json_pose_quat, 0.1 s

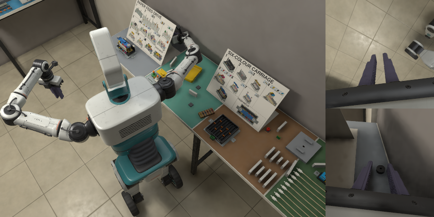R 665 -655 818, 87 -6 -49, -7 -100 0, 40. L 470 261 937, 0 0 -100, -69 -72 0, 19. Base. Camera -701 169 2150, 51 -26 -82, -52 -85 -6
{"right": {"position": [0.665, -0.655, 0.818], "rotation": [0.018, 0.863, -0.030, 0.504], "gripper": 0.040}, "left": {"position": [0.470, 0.261, 0.937], "rotation": [0.001, -0.928, 0.373, 0.001], "gripper": 0.019}, "base": [0.000, 0.000, 0.000]}

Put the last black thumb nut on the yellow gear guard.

{"right": {"position": [0.665, -0.656, 0.818], "rotation": [0.016, 0.864, -0.031, 0.502], "gripper": 0.000}}
